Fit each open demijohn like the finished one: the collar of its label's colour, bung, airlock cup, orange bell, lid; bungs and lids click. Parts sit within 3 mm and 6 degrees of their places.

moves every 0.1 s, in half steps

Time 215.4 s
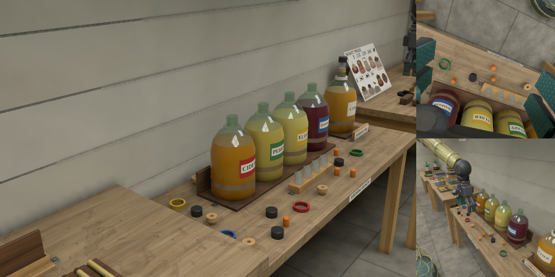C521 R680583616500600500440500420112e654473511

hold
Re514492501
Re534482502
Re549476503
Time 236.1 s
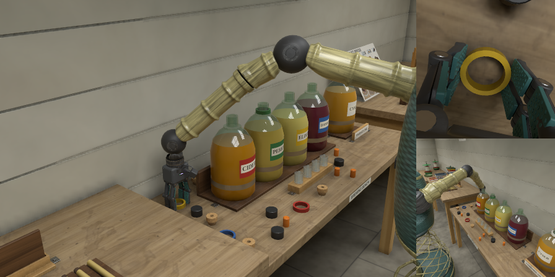C521 R462685578500600500431500427055e558554568

hold
hold
R500480500500500500492
R500454500
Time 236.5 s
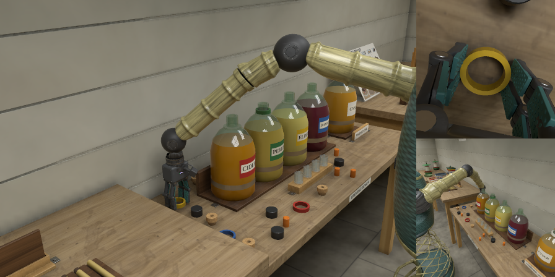C521 R462682578500600500431500427055e558553568

R500424500
R501406498
R501392498
R501390498
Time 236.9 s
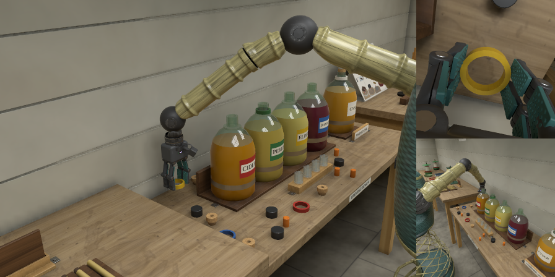C521 R463664578500600500431500427054e562540567

R506388505
R514392511e535434507
R525398520e542434515
R536400528e548430517
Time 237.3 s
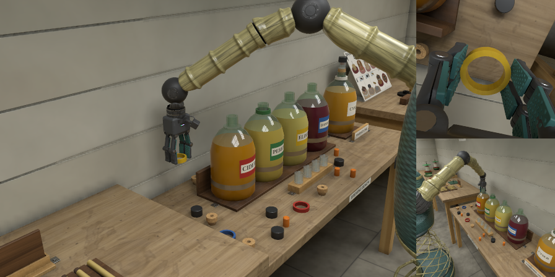C521 R466641581500600501431500427054e570525568

R547406534
R554412538
R559420544
R561424548
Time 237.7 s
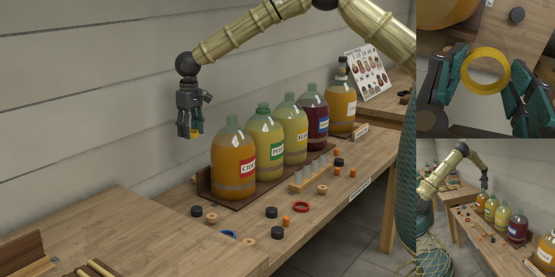C521 R479619590500600500431500427054e583509572

R567428550
R571434553
R574438555e572452531
R574442558
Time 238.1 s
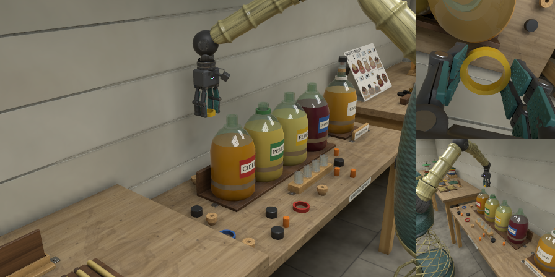C521 R494605602500600500431500427054e598496577

R576446559
R580450560
R581454559
R582458561
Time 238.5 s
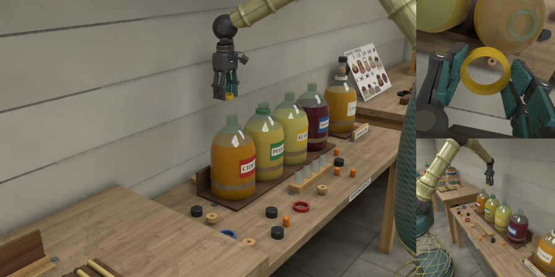C521 R511594615500600500431500427054e615488583

R583464563e575476531
R585468564e578480533
R586472565
R586476565
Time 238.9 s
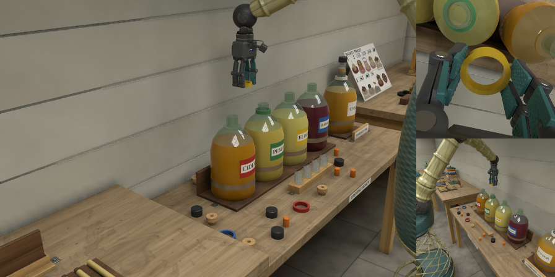C521 R530588629500600500431500427054e632483590

R587482563
R588486566
R586492565e572496528
R588496566e571500530
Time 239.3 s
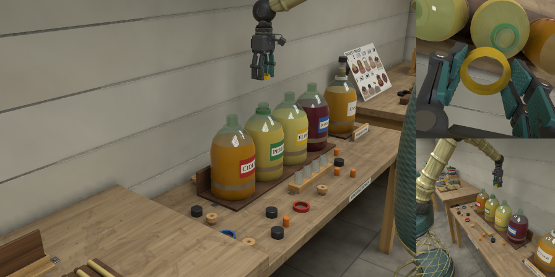C521 R549585643500600500431500427054e648481595

R589504565e567504527
R587512563e563508527
R585520564e559510528
R582530561e553512529
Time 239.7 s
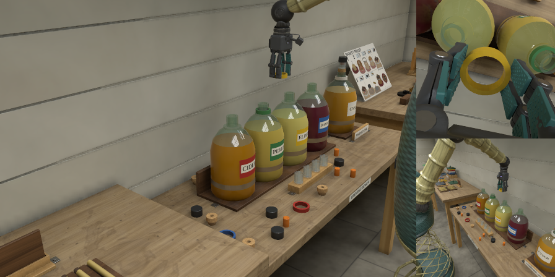C521 R568589657500600499431499427054e663482602

R569538551e540516526
R553542539e528516522
R531538525e513512515
R514528511e501508511
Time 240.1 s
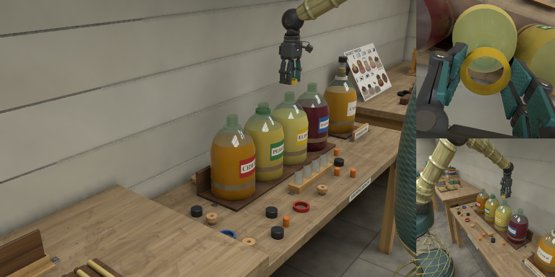C521 R579597665500600499431500427054e670486607

R504514501e499504504
hold
R498498499
hold
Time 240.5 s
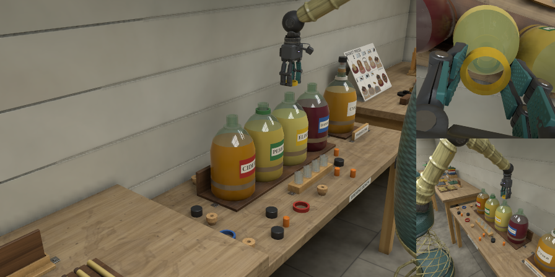C521 R579599665500600500431500427054e670486608

R498500499
hold
R500498497
R498498496
hold
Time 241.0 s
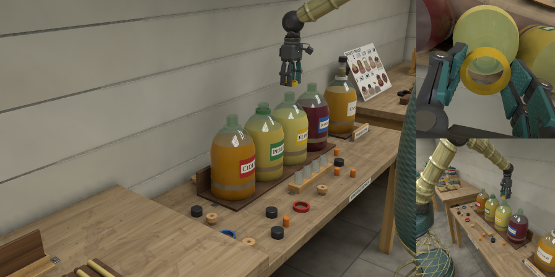C521 R579599665500600500431500427054e669486608

hold
hold
R498518499
R497536498
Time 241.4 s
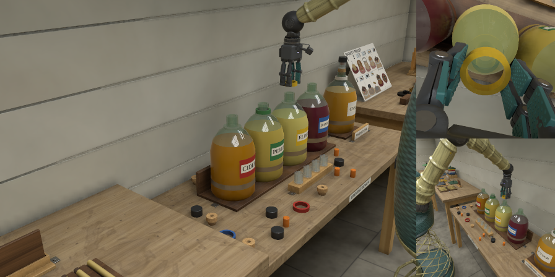C521 R578600665500600500431500427054e669487608

R497540498
R498532499
R501522498
R501516498
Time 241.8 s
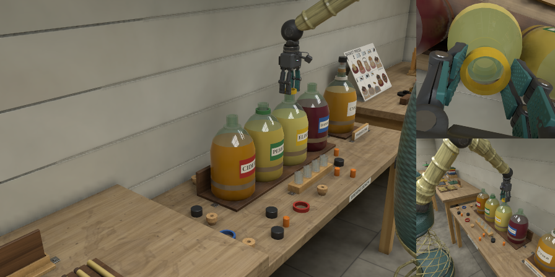C521 R578607664500600500431500427054e666488610

R498508499
hold
hold
hold
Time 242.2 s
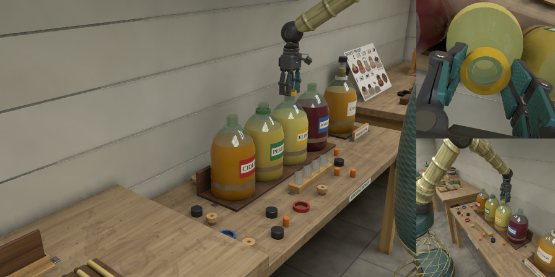C521 R578608664500600500431500427054e666489610

R500516500
R500534500e493512512
R500538500e492514514
R500530500500500500514e493510509
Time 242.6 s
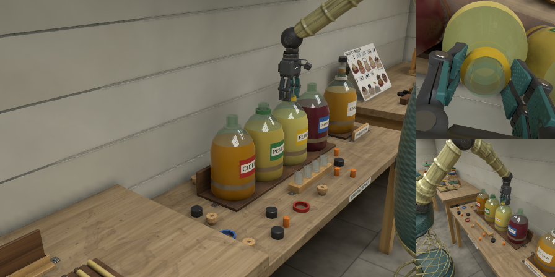C521 R578615665500600500431500427054e664491612

R500516497e495504506
R500504497e499500502
Re501500498
hold
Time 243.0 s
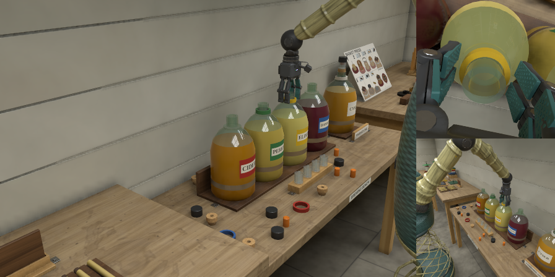C521 R578616664500600500431500427069e664492613

hold
hold
R498478499
R500456497
R499438492
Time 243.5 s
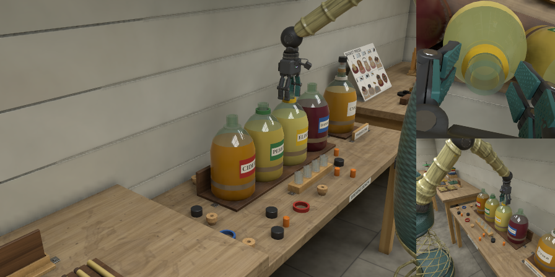C521 R578612665500600500431500427069e665490611

R498430480e524474473
R495442451e520468465
R493464421500500500508e513462457
R494492401e503464454
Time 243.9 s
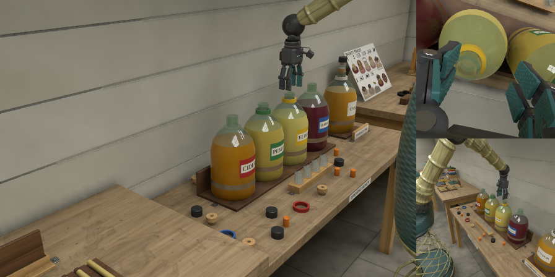C521 R577600655500600500431500427071e669483604

R491514394e493470457
R492530397e484476462
R492542400e477480467
R492550400e469484471
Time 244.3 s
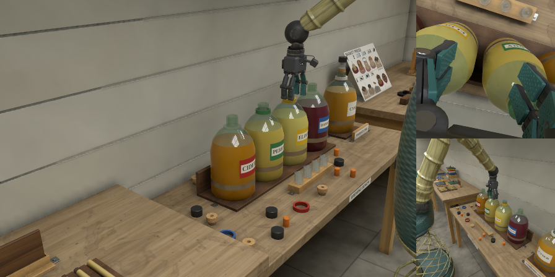C521 R576606632500600500431500427077e665477595

R491554404e461488475
R493558408e454492477
R492562413e449496478
R493568415e440500479
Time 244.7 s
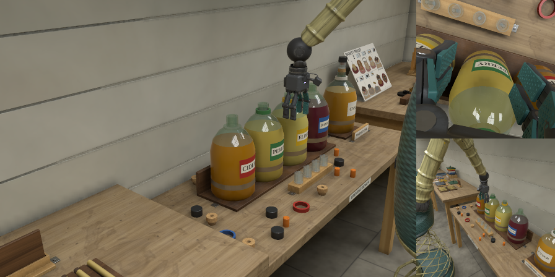C521 R574619612500600500431501427077e655475589

R494570417e433504478
R494572419e424506476
R494574419e417512473
R494576424e413518472
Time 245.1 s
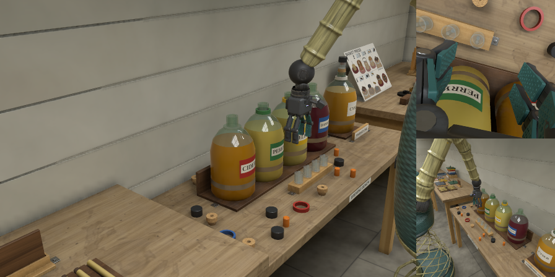C521 R573635595500600500431501427077e637476582

R494580424e405524469
R493580428e400528465
R494580429e397536460
R496584431e394544457
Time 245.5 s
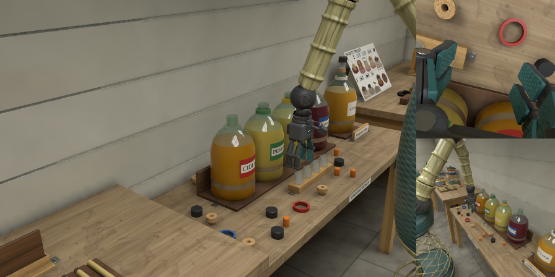C521 R572652579501600500431501427077e615483574

R496586434
R496576444
R497566455
R498548470
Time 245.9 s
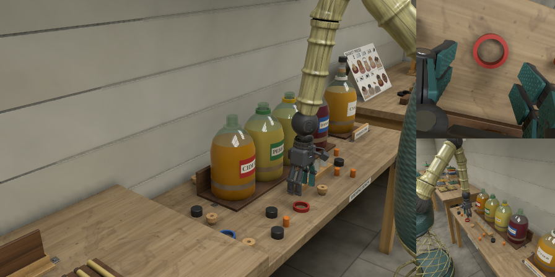C521 R571669566501600500431501427077e594494564

R501532483
R501516493
hold
hold
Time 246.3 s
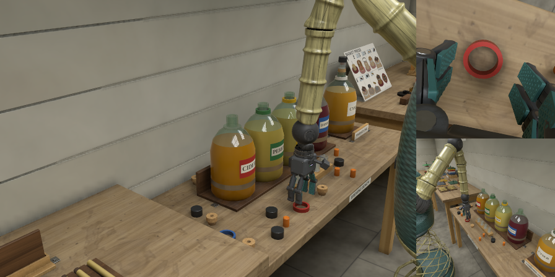C521 R571674564500600500431500427077e589497562

R500498500
hold
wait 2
R502500501
hold
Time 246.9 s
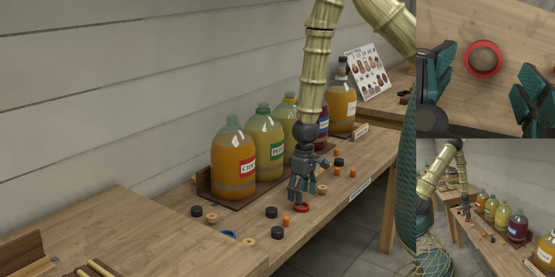C521 R571674564500600500431500427077e589497562

hold
hold
R500514503
R502530504
R502538504
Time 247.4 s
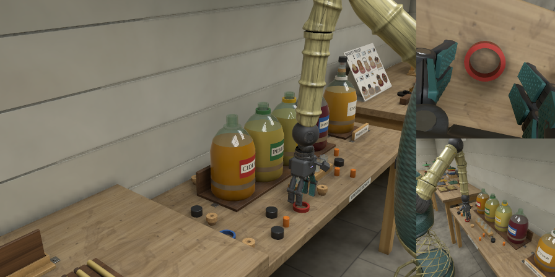C521 R571677565500600500431500427077e586500562

R502538501
R500530500
R501524498
R500512500
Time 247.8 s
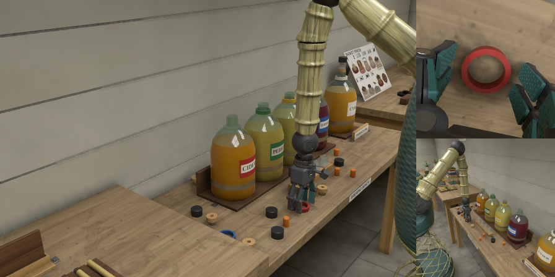C521 R571684565500600500431500427077e581506562

R500504500
hold
R501500498500500500472
hold
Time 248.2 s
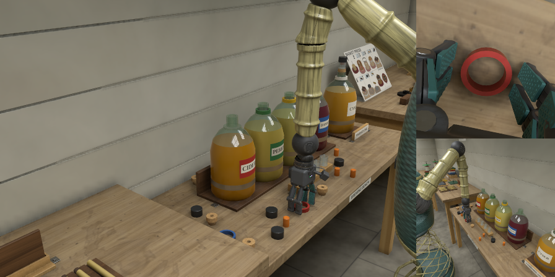C521 R572685565500600500431500427076e580507562

R500498500
hold
hold
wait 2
R500500500500500500490
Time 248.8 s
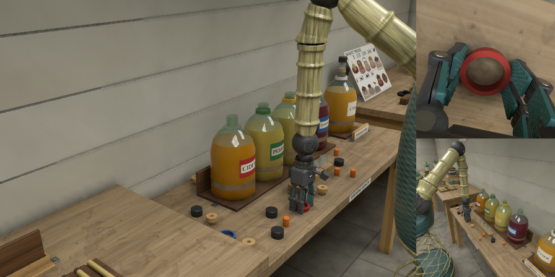C521 R572684565500600500431500427055e580507562

hold
hold
hold
hold
R500482500
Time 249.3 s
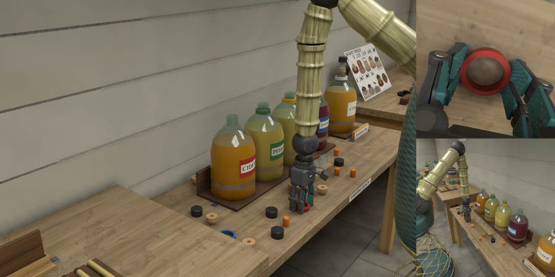C521 R572685565500600500431500427055e580507562

R497460500
R489436504
R481418511
R473406515
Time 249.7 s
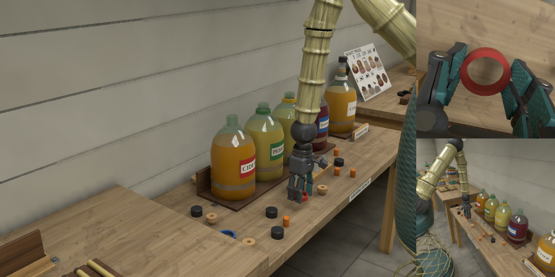C521 R569672566500600500431500427055e591496563

R469400517e595434528
R466398517e595440528
R465400518e590448525
R461402520e581458520
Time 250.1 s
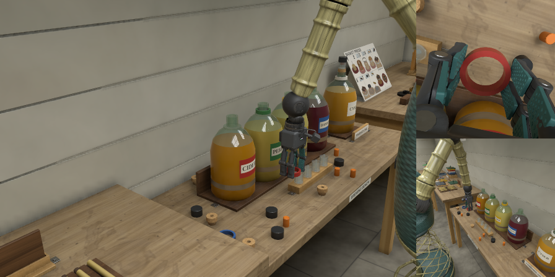C521 R562650570500600500431500427055e611482568

R458402521e573466517
R457402522e567472515
R456406524e556478513
R452408526e545484510
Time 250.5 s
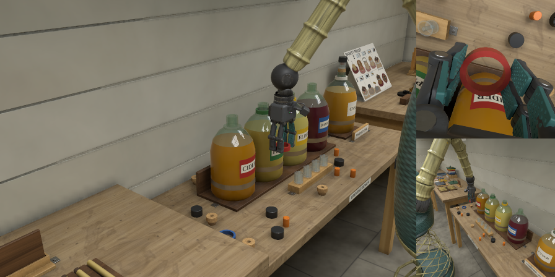C521 R553629575500600500431500427055e626476571

R446410526e535488510
R445414528e524494509
R441416530e514498508
R436420533e503504510
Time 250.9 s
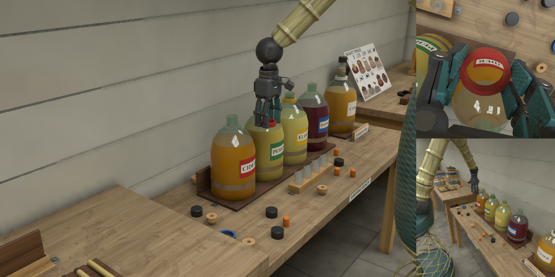C521 R541609581500600500431500427055e633474573

R430430537e490508510
R421442540e473516512
R417456541e458524515
R420482541
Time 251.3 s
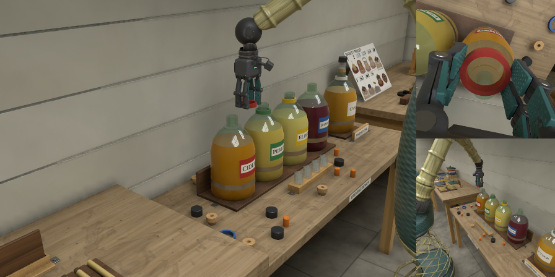C521 R525596590501600500431500427055e628477576

R430504537
R453518524
R475520513
R492514504
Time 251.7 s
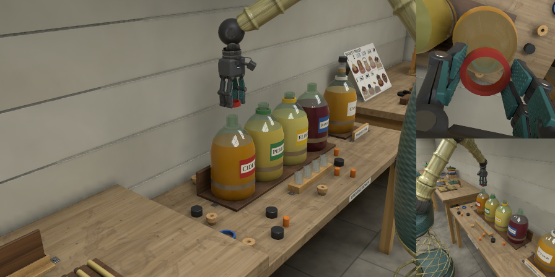C521 R514598595501600500431500427055e618483579

hold
hold
hold
R501520498
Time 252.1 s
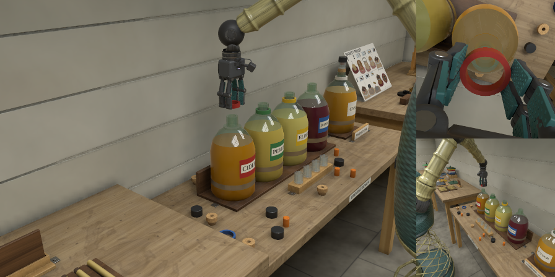C521 R514598595500600500431500427055e618483579

R503538500
R502540501
R500530500
R501522498
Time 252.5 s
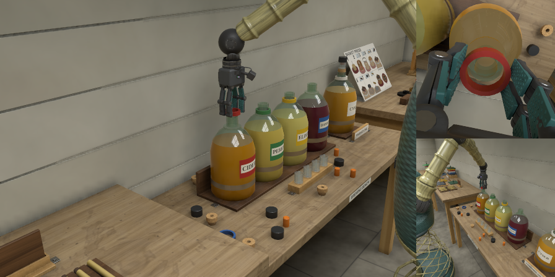C521 R514606596501600500431500427055e615485580

R501518498
hold
R500504500
hold
hold
